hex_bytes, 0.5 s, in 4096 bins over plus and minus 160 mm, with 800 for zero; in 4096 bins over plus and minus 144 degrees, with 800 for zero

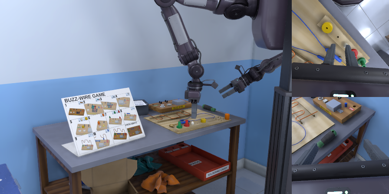R 439 371 1649, -84 54 7, 9 0 100, 110. L 223 398 1312, 0 100 -1, -25 -1 -97, 23. Base. Camera 459, 0 23 97, 100 0 0

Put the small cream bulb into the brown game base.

8008008008008008000007D88A982A8008007A3CAF800800800
